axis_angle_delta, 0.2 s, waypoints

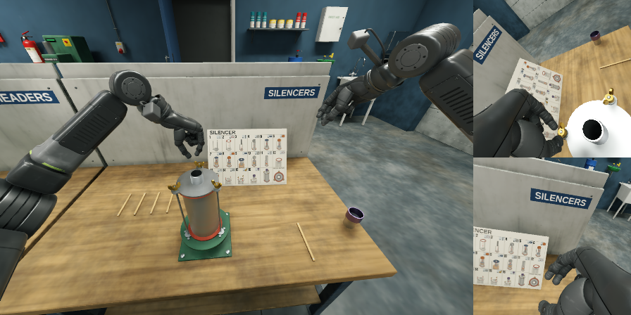R 556 -311 451, 15 39 -91, 94 -34 1, 31, tips 14 24 124, 24 70 126, 6 70 125, -10 41 65, -21 39 60. L 537 86 357, 0 1 -100, -46 89 0, 2, tips 15 -35 123, 16 -59 125, 6 -43 73, -10 -40 65, -21 -39 59. Base. Head -5 31. Camera 108 -9 629, 82 -7 -56, -9 -100 0

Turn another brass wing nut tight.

right position: 0.0 0.0 0.0; gripper: 3.1; thumb: 0.0 0.1 -0.1; middle: 0.0 0.0 0.0; ring: 0.0 0.0 -0.1; little: 0.0 0.0 0.0
left position: -1.9 1.1 0.4; rotation: -0.03 0.01 1.00 9.4; gripper: 0.5; thumb: 0.0 0.3 0.1; index: 0.0 -0.3 0.1; middle: 0.0 0.0 0.1; ring: 0.0 0.0 0.1; little: 0.0 0.0 0.1
base: 0.0 0.0 0.0
head: 0.1 0.0
